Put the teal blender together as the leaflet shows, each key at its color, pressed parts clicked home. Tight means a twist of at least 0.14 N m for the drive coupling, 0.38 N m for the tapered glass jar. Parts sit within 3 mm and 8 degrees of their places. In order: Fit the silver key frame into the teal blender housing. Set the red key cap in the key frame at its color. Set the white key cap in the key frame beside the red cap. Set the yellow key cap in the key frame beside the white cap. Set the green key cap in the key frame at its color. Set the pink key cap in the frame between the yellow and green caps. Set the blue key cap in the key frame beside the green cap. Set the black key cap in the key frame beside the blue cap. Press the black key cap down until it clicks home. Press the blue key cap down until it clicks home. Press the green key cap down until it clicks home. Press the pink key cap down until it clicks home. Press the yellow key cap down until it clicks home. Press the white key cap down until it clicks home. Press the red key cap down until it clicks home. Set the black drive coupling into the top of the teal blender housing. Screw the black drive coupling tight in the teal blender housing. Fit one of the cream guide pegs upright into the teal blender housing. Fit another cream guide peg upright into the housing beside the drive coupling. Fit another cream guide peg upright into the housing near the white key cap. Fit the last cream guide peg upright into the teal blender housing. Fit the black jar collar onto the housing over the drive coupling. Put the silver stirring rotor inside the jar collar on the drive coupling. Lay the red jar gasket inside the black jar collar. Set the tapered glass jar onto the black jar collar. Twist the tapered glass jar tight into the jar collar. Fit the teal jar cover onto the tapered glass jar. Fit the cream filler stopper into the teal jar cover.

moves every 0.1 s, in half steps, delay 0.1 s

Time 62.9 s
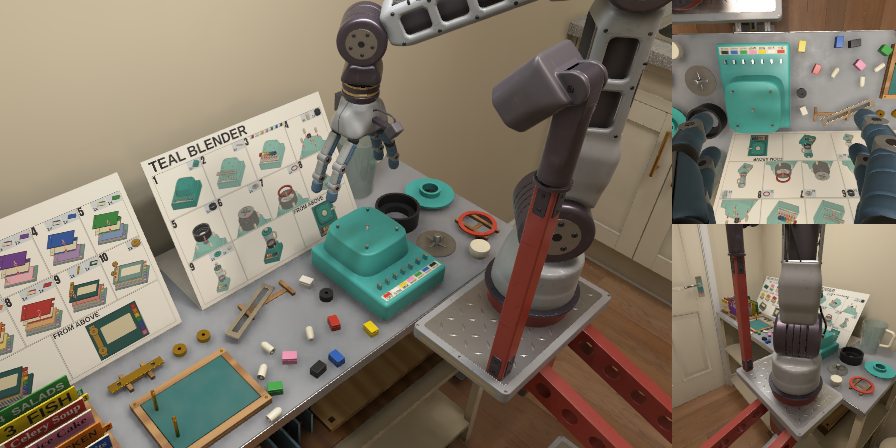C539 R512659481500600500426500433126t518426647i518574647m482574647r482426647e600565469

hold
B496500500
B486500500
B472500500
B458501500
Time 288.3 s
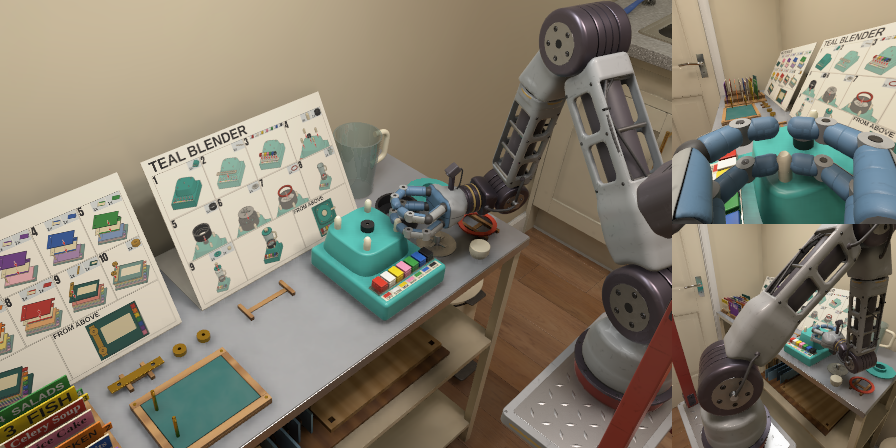C539 R532696497407501464464503593006t519489631i518511631m482512631r482488631e600604498

Rm500485491
hold
hold
Rt500497500i500503500m500488492r500511492
R499502498t500493500i500507500m500492493r500507493
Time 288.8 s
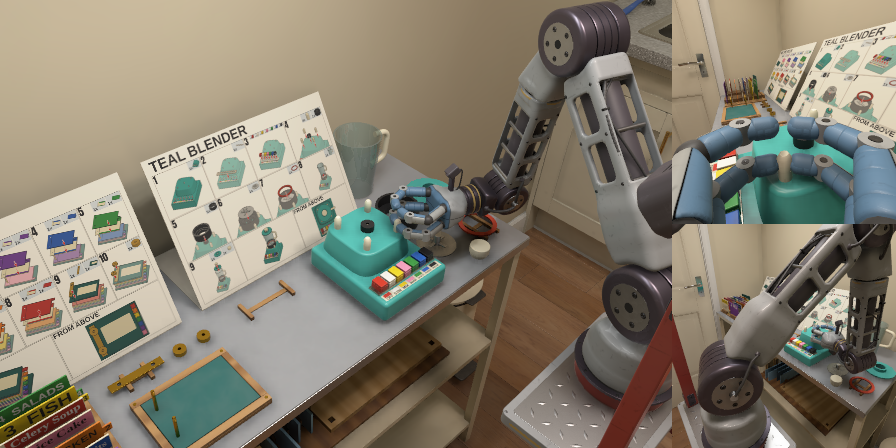C539 R532696497407501464464503593006t519489631i518511631m482512631r482488631e600604498

Rt500490500i500510500m500497493r500502493
R499500498t500489501i500511500m500503495r500497495
R499500498t500489501i500512500m500508497r500491497
R500498500t500489501i500512500m500514499r500485500
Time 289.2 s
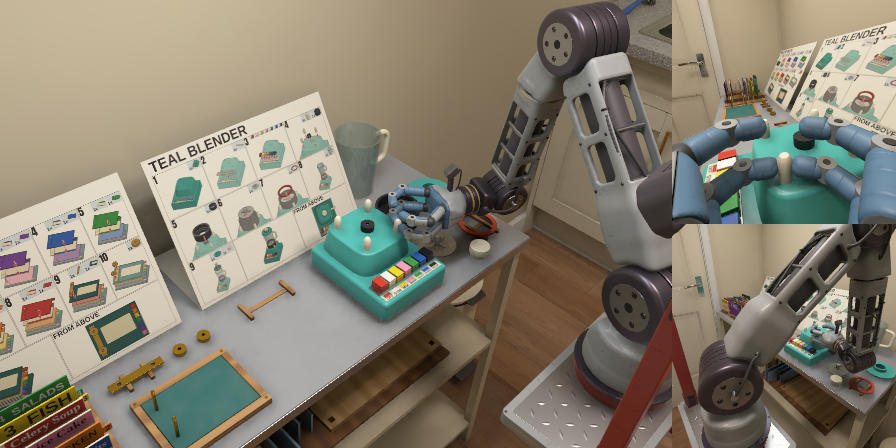C539 R531696497407501464464503593029t519477631i518522631m482515626r482486625e600604497

R498498501t500490504i500512505m500518508r500481509
R498496501t500490508i500511509m500518513r500485512
R499484498t500490511i500510512m500513514r500486515
R501470504503500498500t499493509i500507510m500510512r500489512
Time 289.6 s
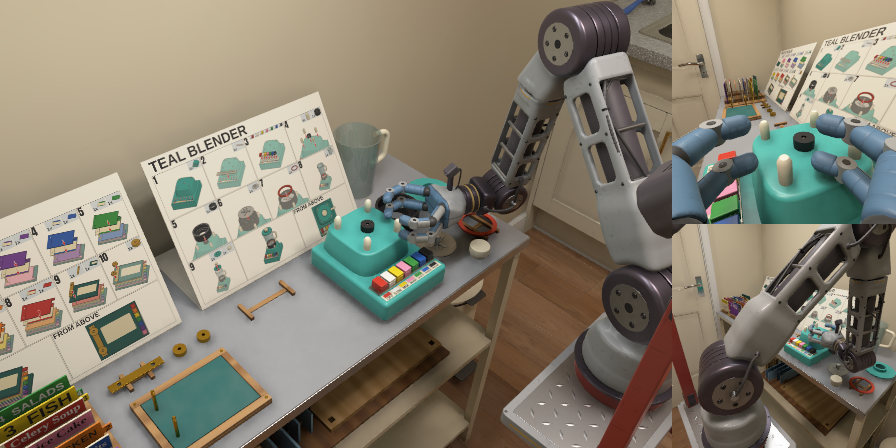C539 R531695497407501464464503593058t519463638i518537638m482535636r482466636e600604497

R504466527514500481500
R509472552525498463500i500501502m500503503
R512492567537496448500
R511516572545494435500
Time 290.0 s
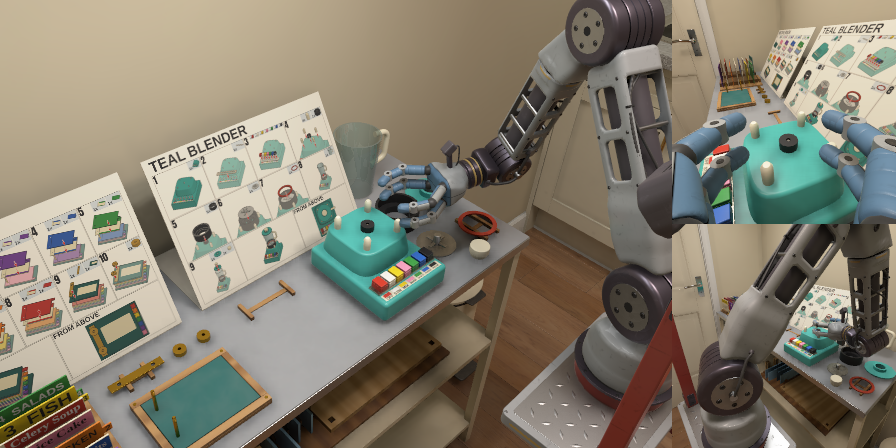C539 R533689504409522464463498593069t518458646i518543645m482543645r482457645e606594487

R510526571547490428500
R508528568547488428500
R506530561546486429500
R503532557541484430500
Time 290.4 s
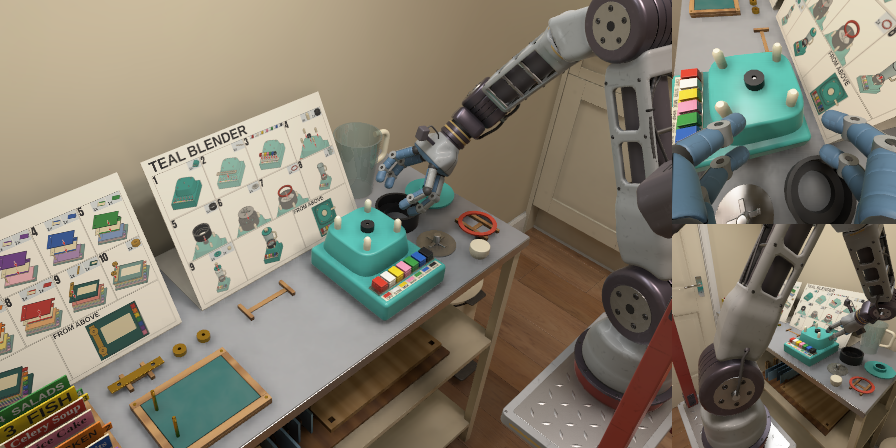C539 R535697519437573475452488587069t518458645i518543645m482543645r482457645e608587475

R502536555536484433500
R502540555533484436500
R503540549527486445500
R503538539520488455500
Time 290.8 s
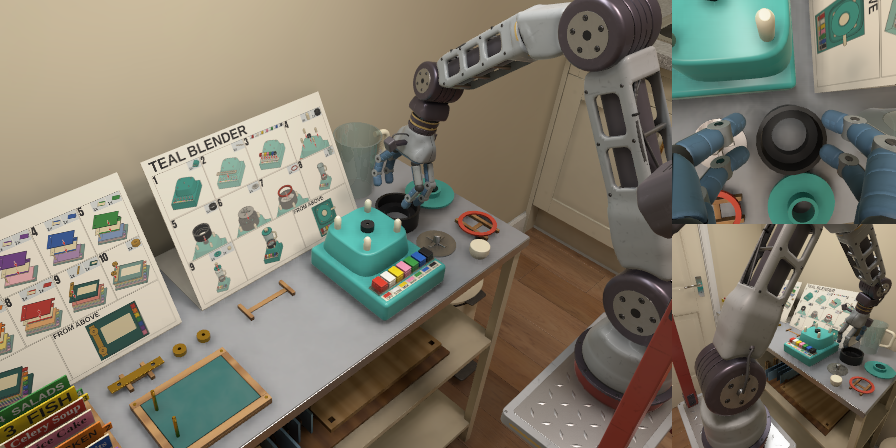C539 R537705532481598493437493577069t518458645i518543645m482543645r482457645e598590474

R504532527511492470500
R502524513505496482500
R502514503503498491500
hold
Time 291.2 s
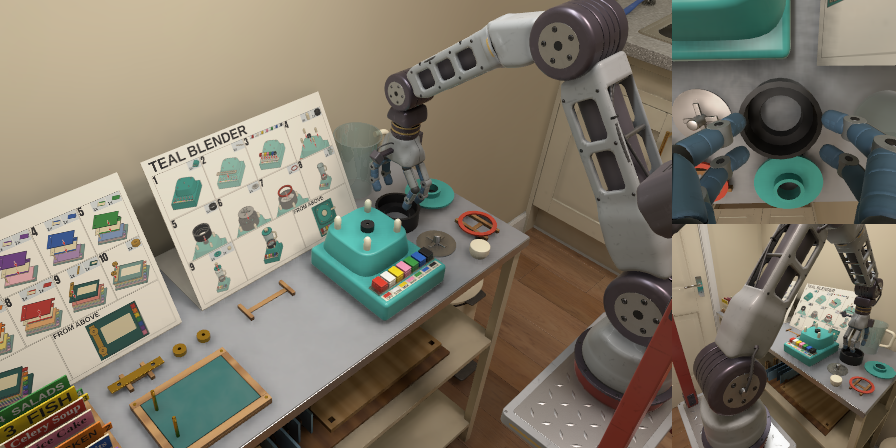C539 R538710537499600500433500574069t518458645i518543645m482543645r482457645e590595478

R502502499
hold
Rt500499500
Rt500495501i500504501m500504501r500496501
Rt500486504i500514503m500513503r500487503
Rt500480503i500524502m500523502r500477502
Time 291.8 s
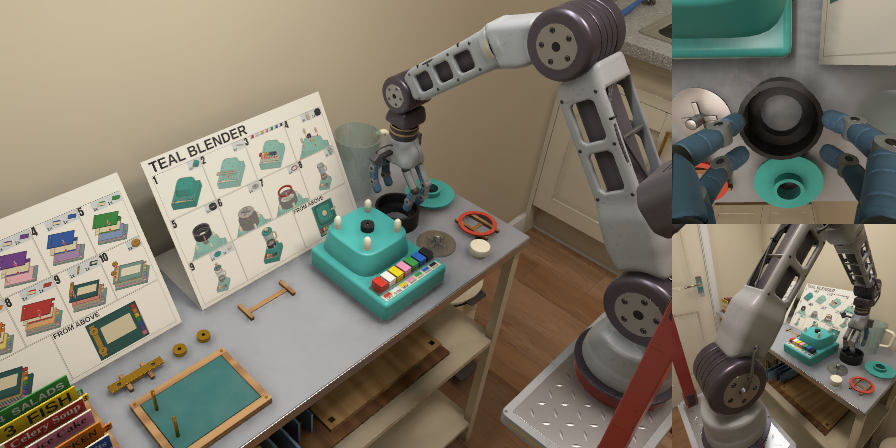C539 R539711537500600500433500574071t518456645i518544646m482544645r482456646e589595478

Rt500478501i500525500m500525500r500475500
Rt501482498i500517499m500517499
Ri500508499
Ri500502499
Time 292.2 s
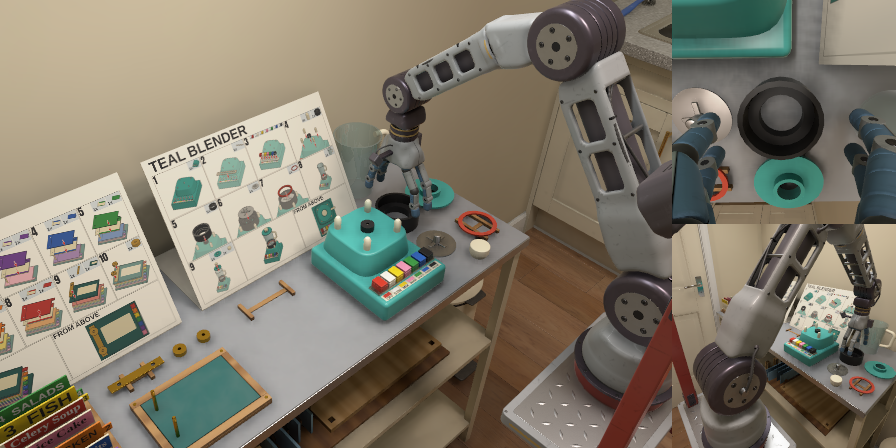C539 R539711537500600500433500574126t518427647i518573647m482573647r482427647e589595478

Rt500500499r500499500
Rt500505500i500499500m500499500r500501500
R502506499t500506500i500496500m500495500r500505500
R502514496t500505500i500495500
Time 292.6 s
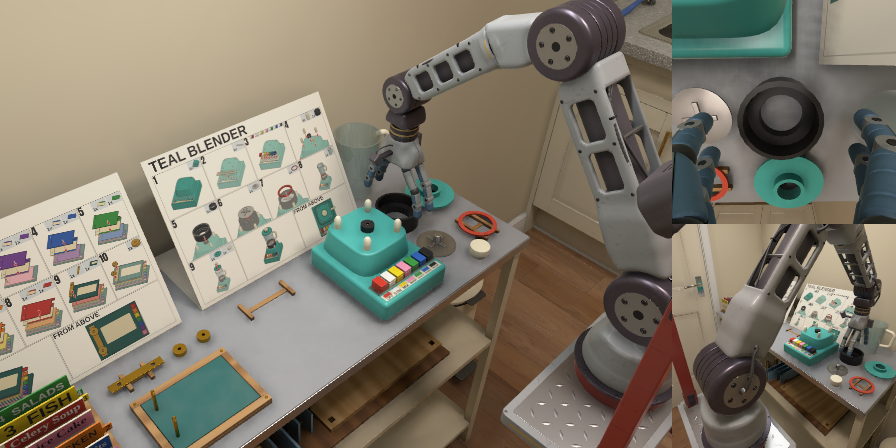C539 R539711537500600500433500574126t519427646i518573647m482573647r482426647e589595478

R502526496t500503500i500496500m500496500r500504500
R503532498t500501501i500497501m500497501r500503501
R503534498t500511503i500482504m500482504r500518504
R502528499t500500499i500499499m500499499r500501499
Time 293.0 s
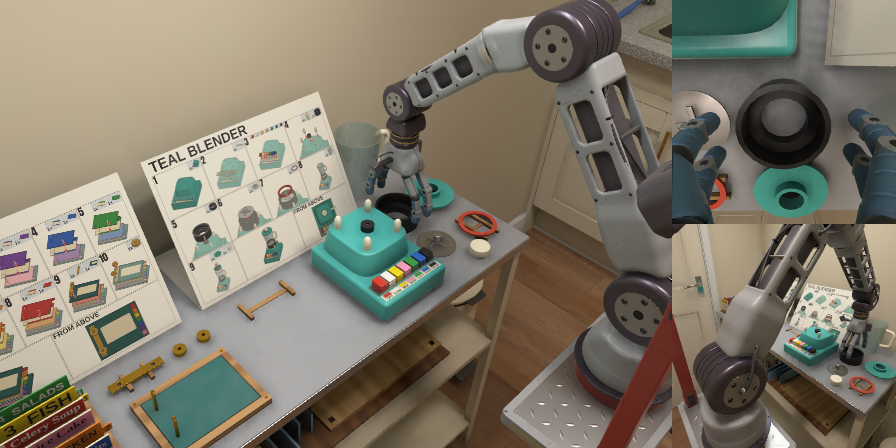C539 R539716537500600500433500574119t519433647i518568647m482568647r482432647e588597479

R500520500t500504501i500493501m500494501r500506501
R500512500t500513501i500481501m500481501r500519501
Rt500497499i500505498m500505498r500495498
Ri500512497m500511497r500489497
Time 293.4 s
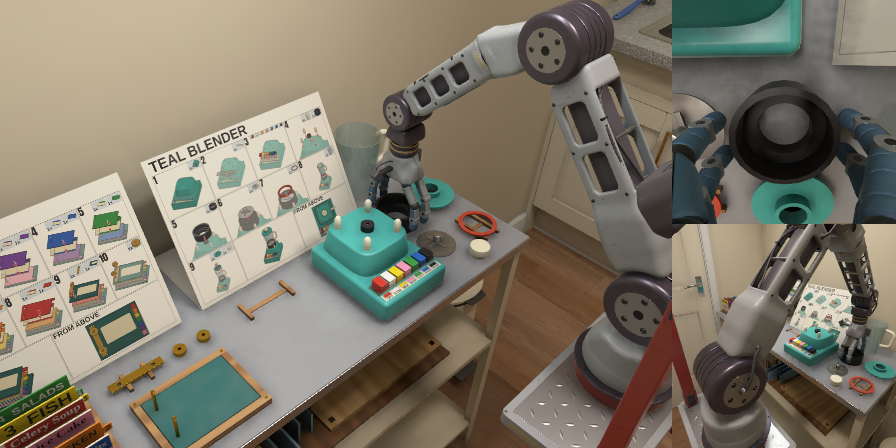C539 R539720537500600500433500574098t519441649i518555649m482555650r482445649e587598481

Ri500516496m500516496r500486496
Ri500506498m500507498r500494498
Rt500502500i500500499m500501500r500500499
Rt500510500i500494500m500495500r500505500
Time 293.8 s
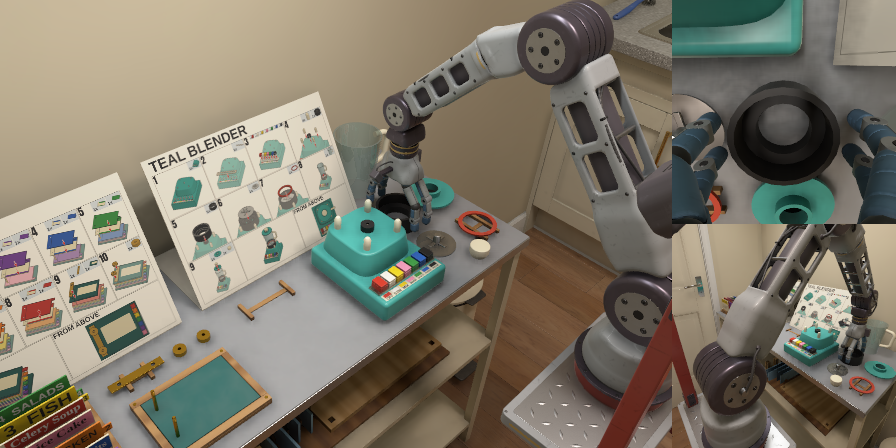C539 R539720536500600500433500574118t519434647i518567646m482567646r482433646e587598481

Rt500513500i500492501m500491500r500509501
Rt500510500i500490501m500489500r500510501
Ri500489500m500489500r500511500
Rt500496500i500499500m500499500r500501500
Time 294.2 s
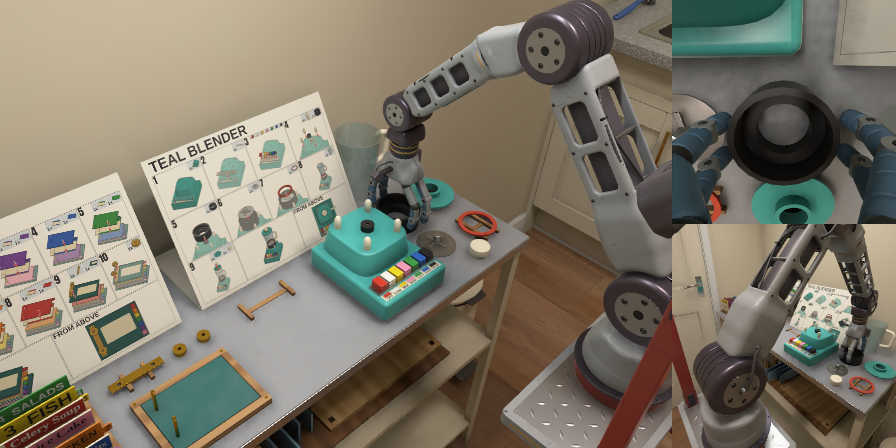C539 R539720536500600500433500574097t519446647i518559647m482559647r482442647e587598481

Rt500497501i500494501m500494501r500506501
Rt500506501i500483501m500482501r500517501
Rt500520500i500468498m500467498r500532498
Rm500470497r500531497
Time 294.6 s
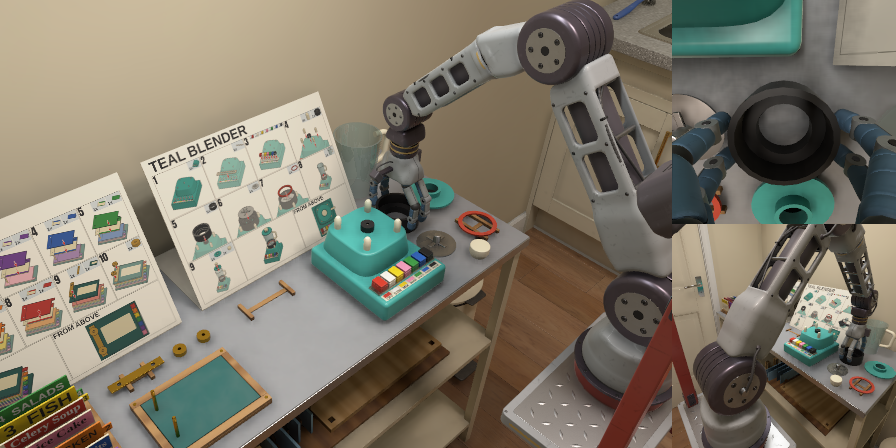C539 R539720536500600500433500574091t519445648i518552647m482552647r482447647e587598481

Rr500532497
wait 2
R500484500
R500464500
R499432498
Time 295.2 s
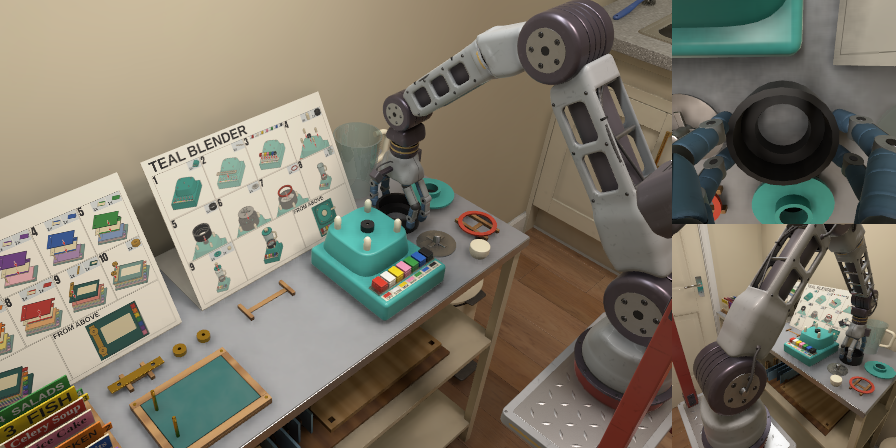C539 R539720536500600500433500574088t519447647i518551647m482551647r482447647e587598480

R495408493
R491396484
R485396474
R476404458
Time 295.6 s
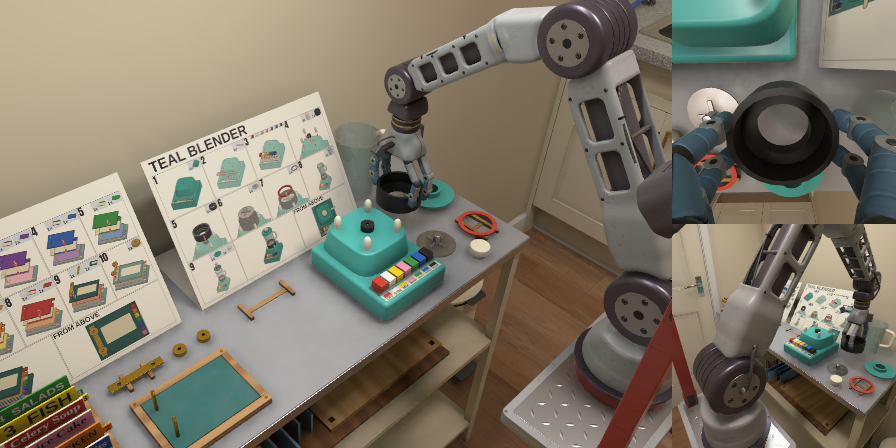C539 R538699534500600500433500574088t519447647i518551647m482551647r482447647e593590471

R466416441
R460436425
R455456414
R452482409
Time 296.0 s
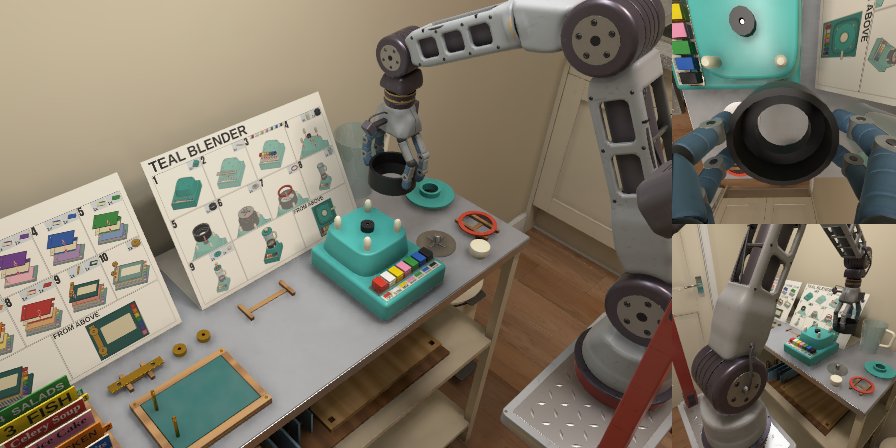C539 R532684523500600501433500574088t519447647i518551647m482551647r482447647e596586463

R452500409498500501500
R459512424
R469518441
R481520462
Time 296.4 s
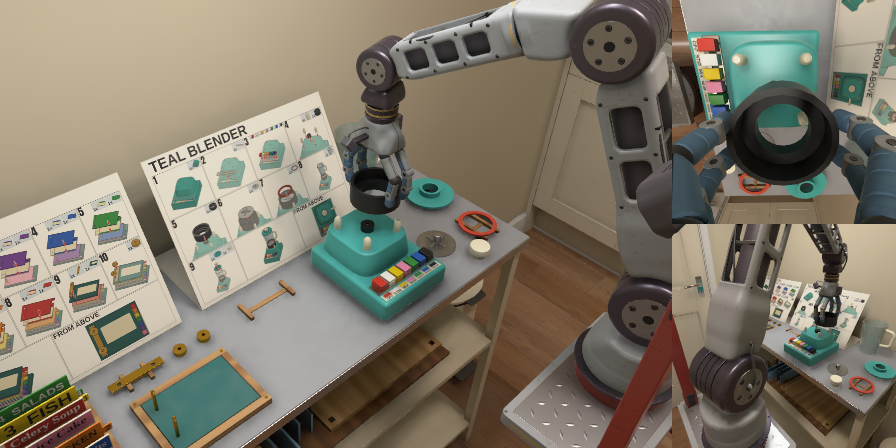C539 R521683503500600500433500574088t519447647i518551647m482551647r482447647e593584454

R491514480
R495506493
R498502497
hold
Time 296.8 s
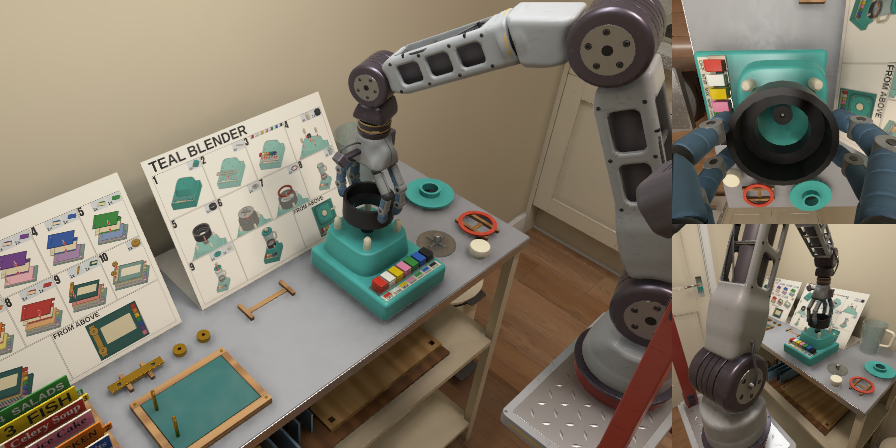C539 R519686499500600500433500574088t519447647i518551647m482551647r482447647e593585454

hold
R500502500
R502508499
R502510499502500499500
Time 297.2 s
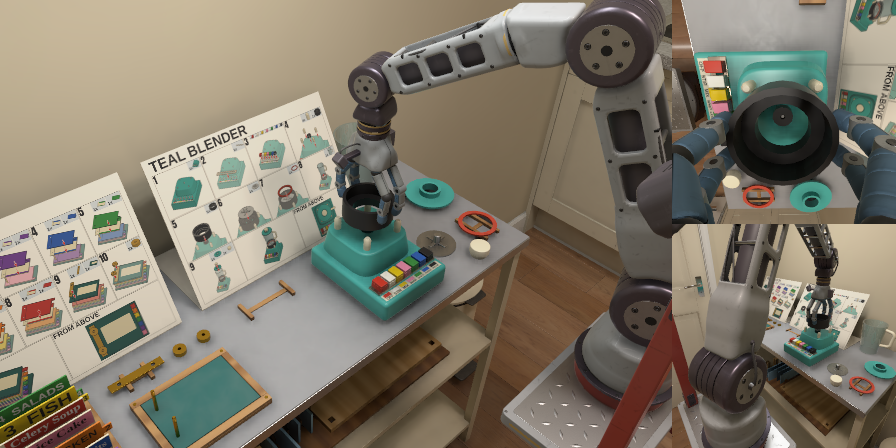C539 R519687498500600500433500574088t519447647i518551647m482551647r482447647e592585454

R502510499
R500508500
R501508502
R500510500
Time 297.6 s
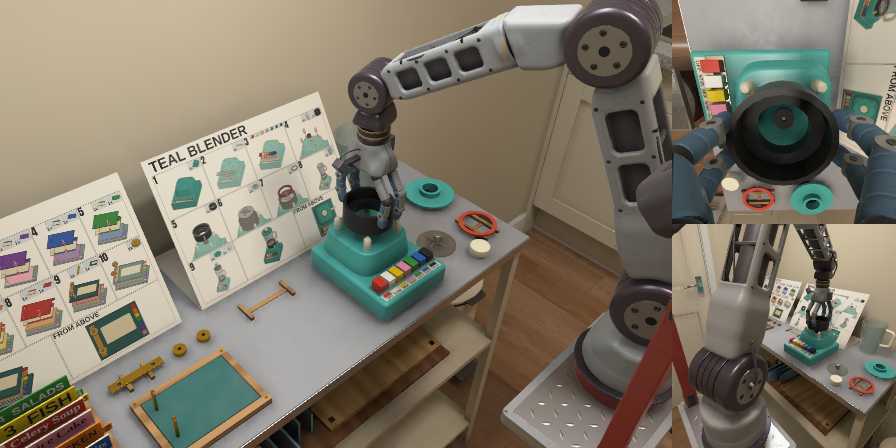C539 R520689498500600501433500574088t519447647i518551647m482551647r482447647e592585454

R500512500
R500514500
R500516500
R500516500
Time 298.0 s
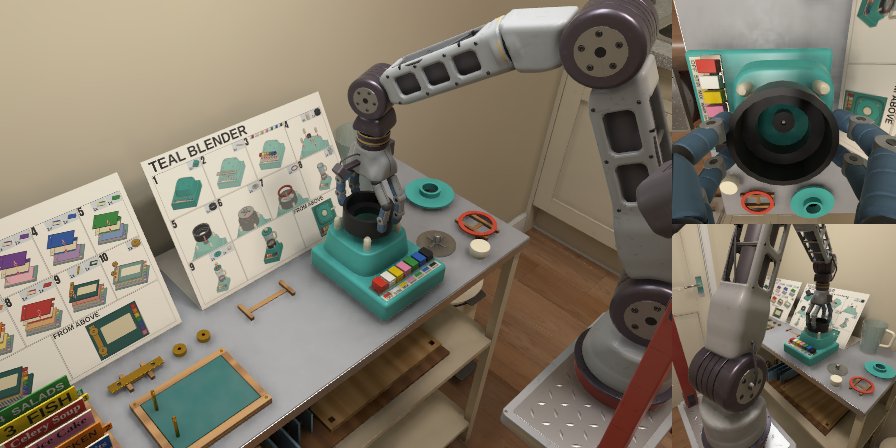C539 R520692498500600501433500574088t519447647i518551647m482551647r482447647e590586455

R500514500
R500510500
R500506500
hold
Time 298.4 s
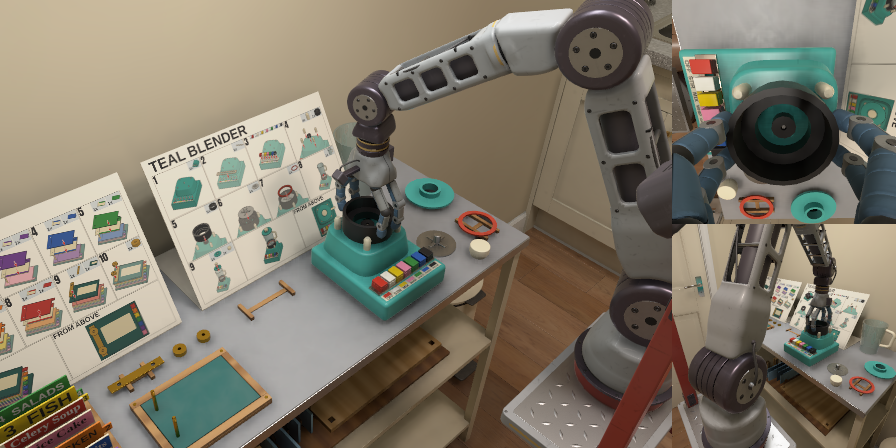C539 R520695498500600501433500574088t519447647i518551647m482551647r482447647e589586455

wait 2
R500502500
R500504500
R500504500
R500504500
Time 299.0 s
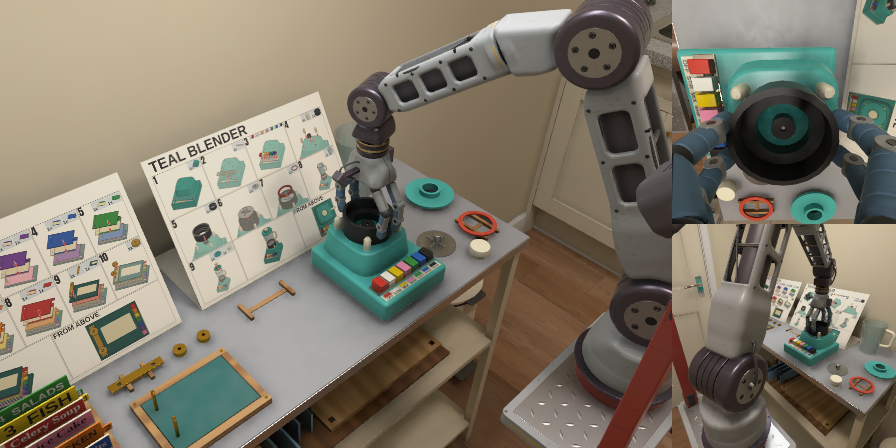C539 R520695498500600501433500574088t519447647i518551647m482551647r482447647e589586455

R500508500
R500512500
R500514500
R500518500
R502520499
R502522499
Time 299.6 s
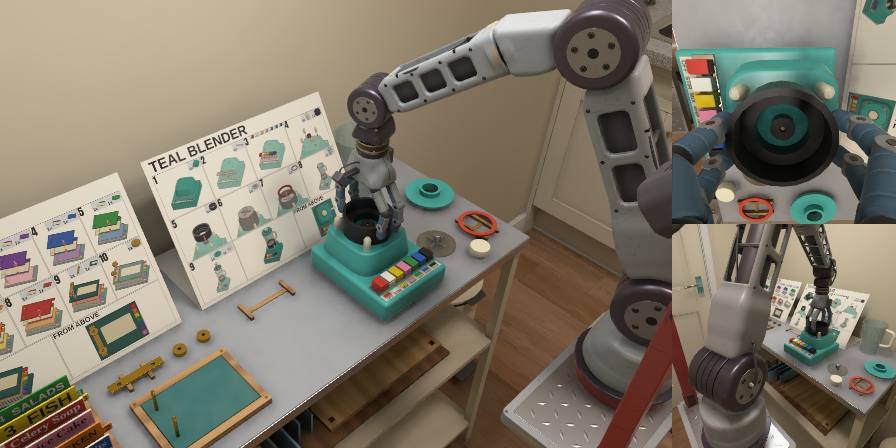C539 R519696499500600501433500574088t519446647i518550647m482550647r482447647e589587455

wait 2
R502514499t500509500i500486500m500486500r500516500
R502508499t500501500i500500501m500500501r500500501
R502504499t500499500i500501500m500501500r500499500
R501500497
R500496500t500499500r500499500
R500496500t500499500i500500501m500500501
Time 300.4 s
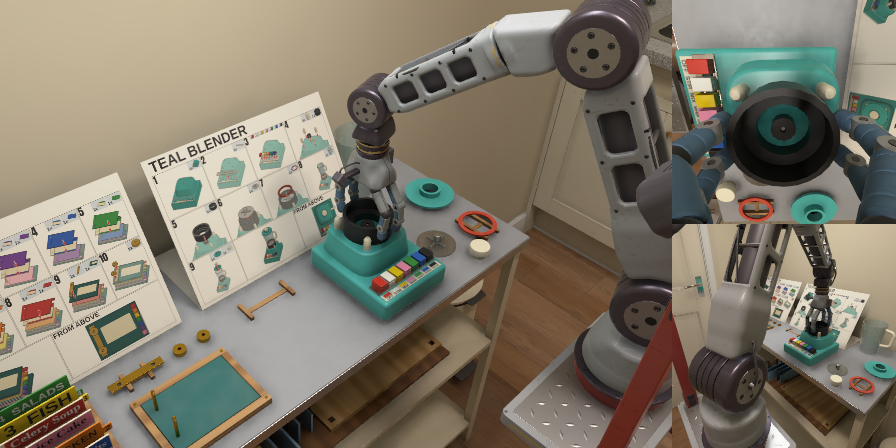C539 R520696499500600501433500574092t519445647i518553647m482553647r482445647e589586455

R500496500t500495500i500504500m500504500r500495500
R500494500t500494500i500508500m500509500r500493500
R500482500m500507500r500495500
R500472500r500499500
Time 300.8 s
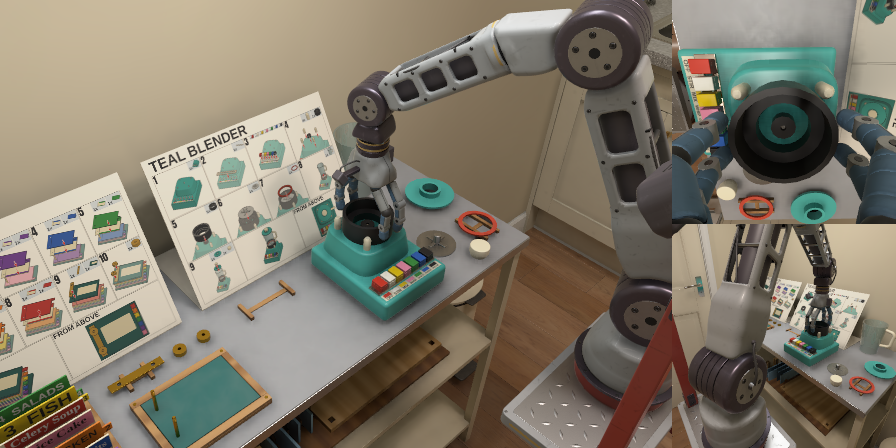C539 R520694498501600501433500574103t519440647i518559647m482559647r482439647e589586455

R500470500
R500476500
R500486500t499500500
hold
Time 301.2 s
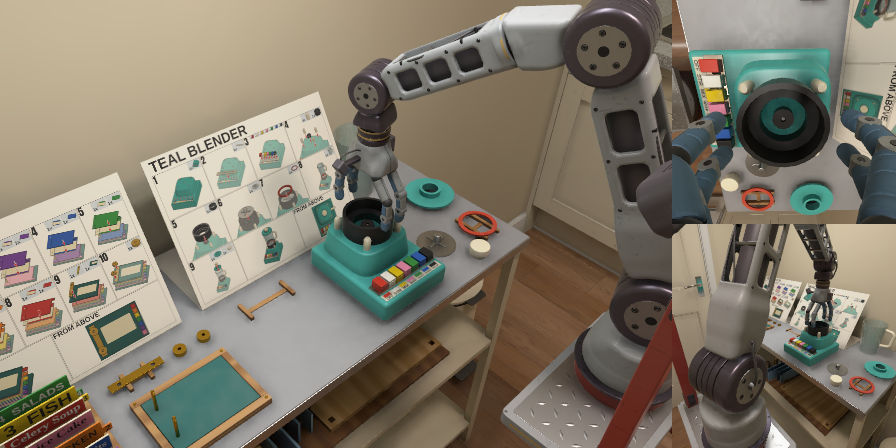C539 R520689498500600501433500574107t519438647i518561647m482561647r482439647e592585454

hold
R500490500t500502500r500501500
R501478502t500506500i500496500m500497500r500505500
R515470507503496501500t500509500i500493500m500493500r500508500
R530470516504490499500t500510500i500490500m500490500r500510500
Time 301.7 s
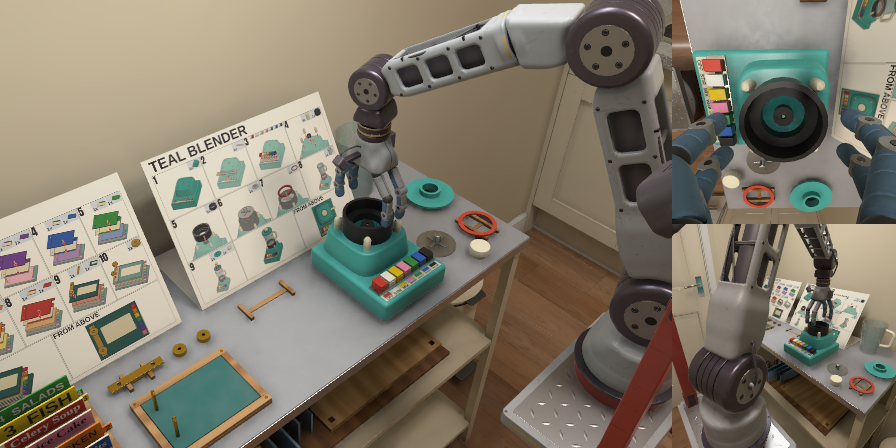C539 R520685499500600501432499574100t518443647i518559647m482560647r482442647e594584453

R545482522507482500500t500508500i500489500m500490500r500511500
R553500527509478499500t500505500i500490500m500490500r500511500
R557514529510476498500t500504500i500489500m500490500r500511500
R555520527512474496500t500505500i500489500m500489500r500511500
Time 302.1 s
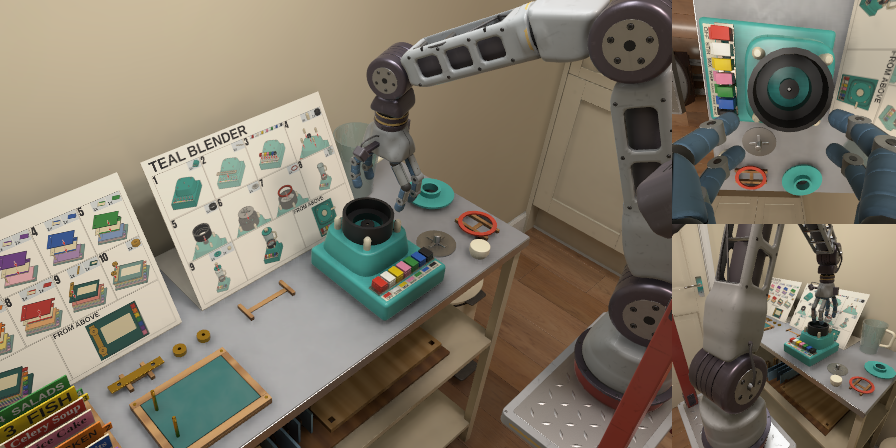C539 R530683504500600507423496564078t518452647i518547647m482547647r482455647e601581451

R554524526514474495500t500506500i500489500m500489500r500512500
R552526525514472495500t500508500i500489500m500489500r500512500
R550530526513472494500t500508500i500489500m500489500r500512500
R549532525513472494500t500509500i500489500m500489500r500505500
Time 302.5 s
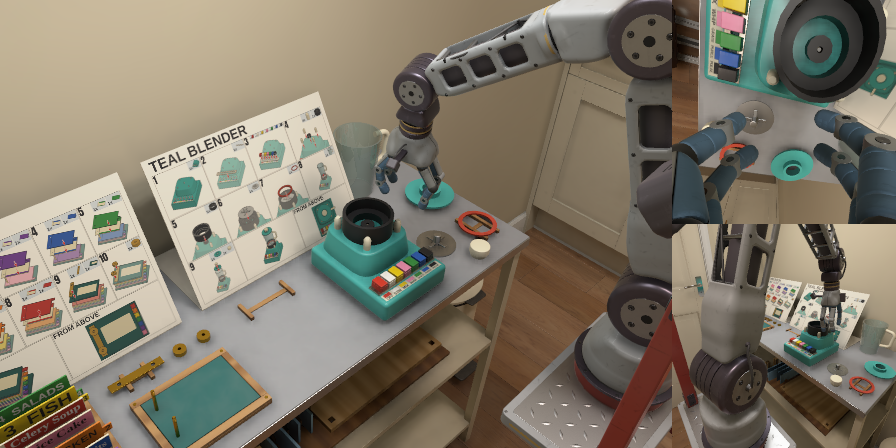C539 R540688509501599515413493549060t518459647i518535647m482536647r482467647e605580450

R548536523513472494500t500510500i500494500m500494500r500505500
R546538521514470493500t500510500i500496500m500495500
R544542521513472491500t500503499i500495498m500494498r500505499
R540546519511474492500t500507498i500486496m500486496r500513496
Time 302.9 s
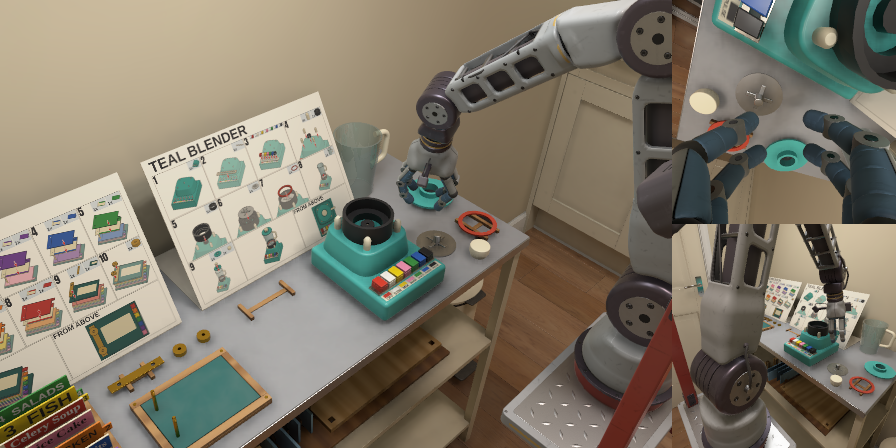C539 R550695515501597525404494528038t518471647i518525647m482526647r482475647e608579450

R535550515510478493500t500503500i500499500m500499500r500499500
R531552513510482493500t500505499i500497499m500496499r500504499
R520548508508486494500t500500501i500507502m500506502r500494502
R511540505505488497500i500505501
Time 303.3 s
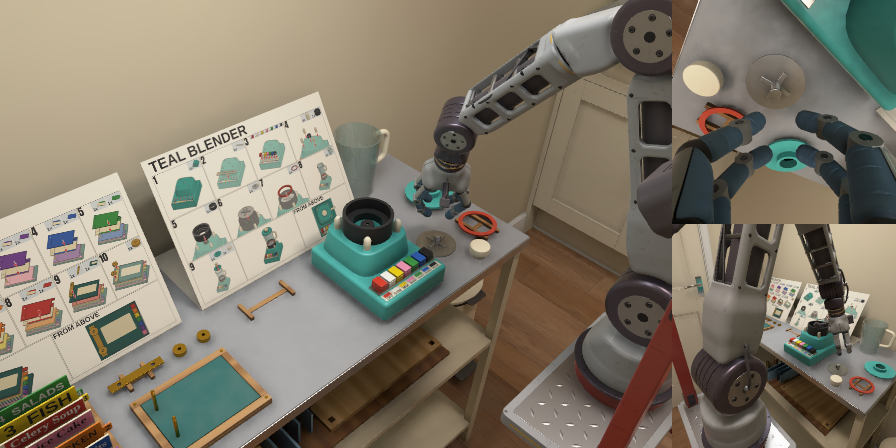C539 R559707519502594533400498510026t518477646i518519645m482519645r482481645e605581454

R504528502503492498500
R503516501m500502500
R500506500
hold
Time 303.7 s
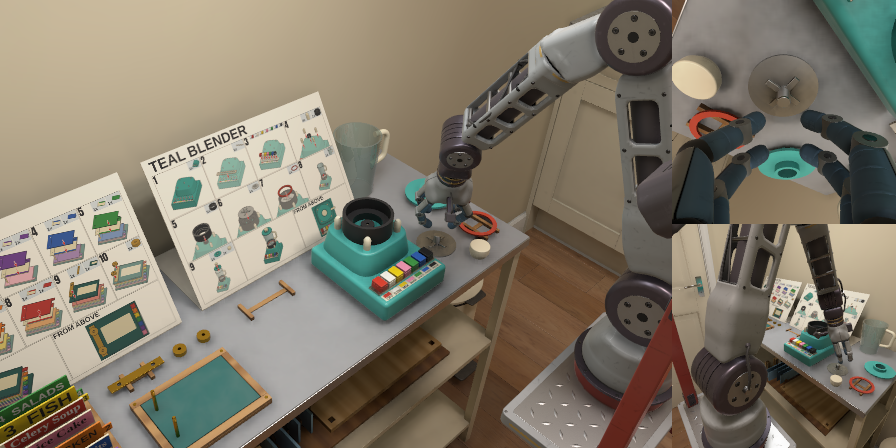C539 R560712520501594535400499505032t518476647i518524646m482523647r482477647e603582456

hold
hold
R501506502
R501514502
R499526503
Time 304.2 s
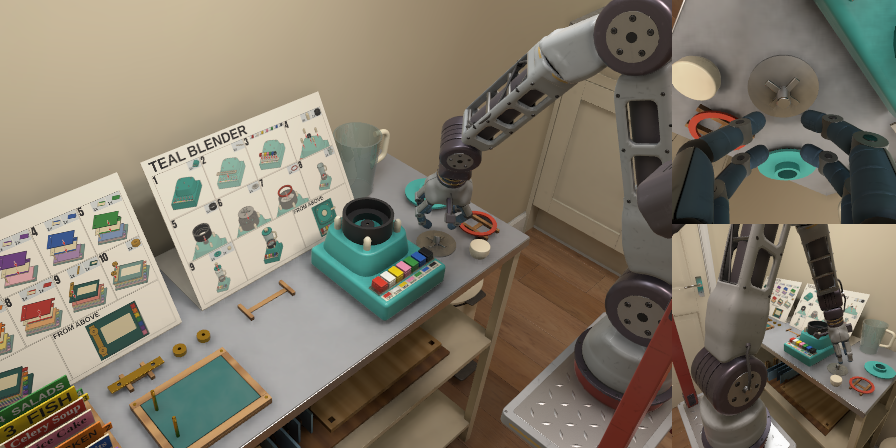C539 R560713520501594535400499505032t518476647i518524646m482524647r482476647e603582456

R498532501
R500532500
R500526500
R500516500
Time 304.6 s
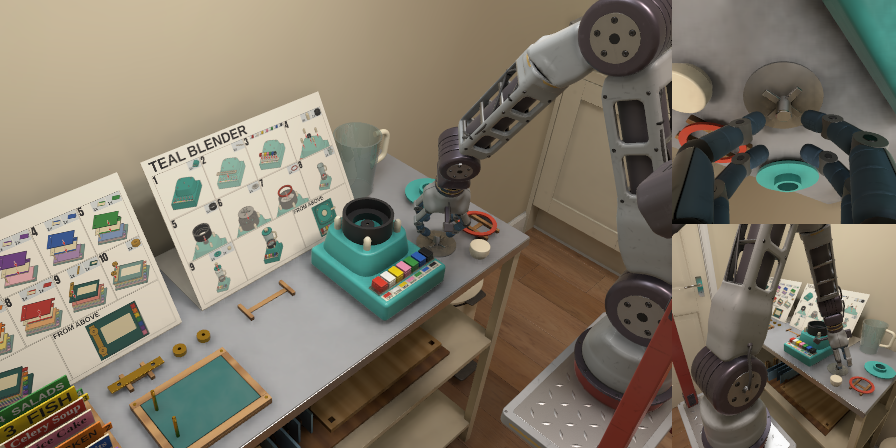C539 R560719520501594535400500505032t518476647i518524646m482524647r482476647e599584460

R500510500
R500504500
hold
hold
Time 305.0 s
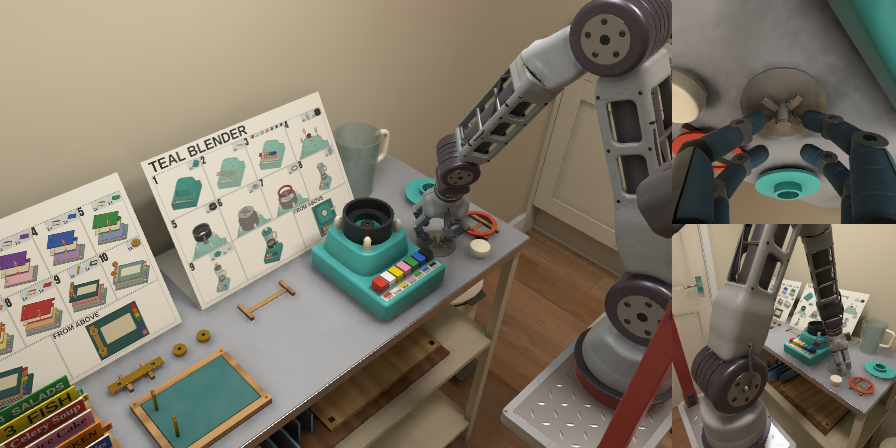C539 R560722520501594535400500505032t518476647i518524646m482524647r482476647e597585462

Rt500504500i500497500m500497500r500504500
Rt500507500i500493500m500493500r500507500
Rt500510500i500490500m500490500r500510500
Rt500505500i500495500m500495500r500505500
Rt500505500i500495500m500495500r500505500
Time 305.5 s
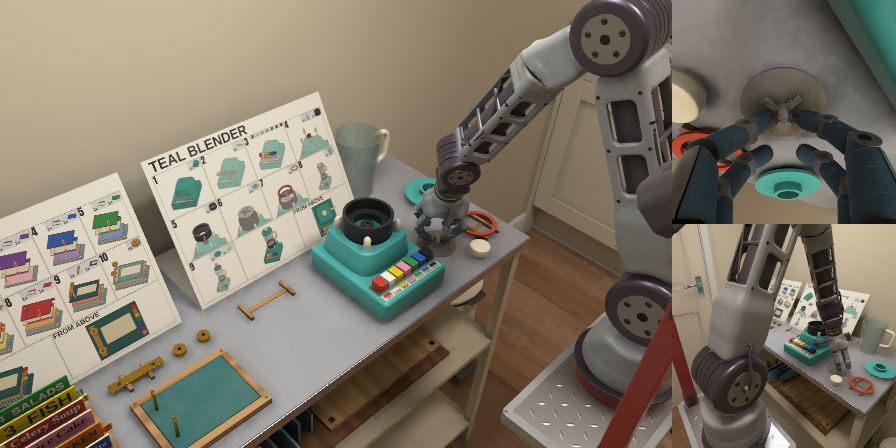C539 R560722520501594535400500505019t518483647i518518647m482518647r482483647e597585462

Rt500503499i500496499m500496499r500504499
Rt500510496i500487495m500487495r500513495
Rt500515493i500479490m500480490r500521490
Ri500479490
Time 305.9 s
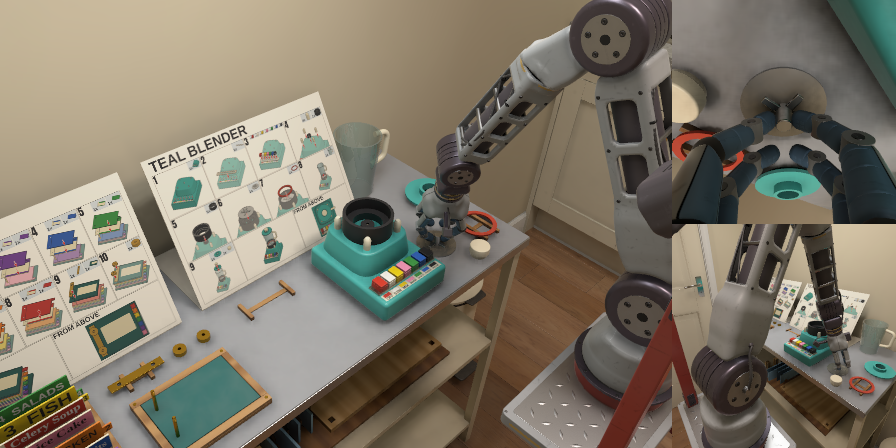C539 R560722520501594535400500505011t518487646i518514646m482507644r482493644e597585462

Ri500480491m500488494r500512494
Rt500513495i500482492m500490496r500510495
Rt500512495i500482493r500510496
Ri500483493m500491496r500509496
